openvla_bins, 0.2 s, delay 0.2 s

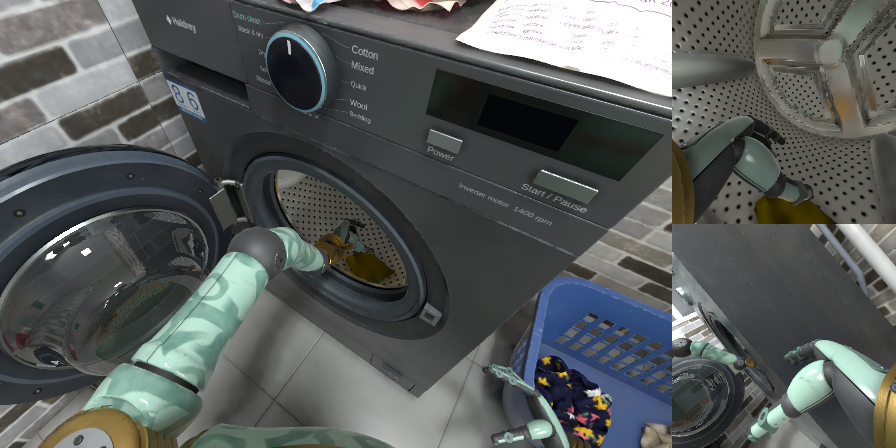R 261 295 512, -99 -14 6, 15 -85 51, 81, tips 13 -10 103, 18 89 104, 3 90 105. L 72 33 756, 74 25 63, 24 78 -59, 42, tips 13 -2 105, 13 -77 106, 5 -37 62. Camera 948, 0 -62 -78

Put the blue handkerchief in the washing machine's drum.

128 128 128 128 128 128 255 128 128 128 128 128 128 128 128 128 109 131 98 127 131 130 134 128 128 128 128 128 128 128 128 128
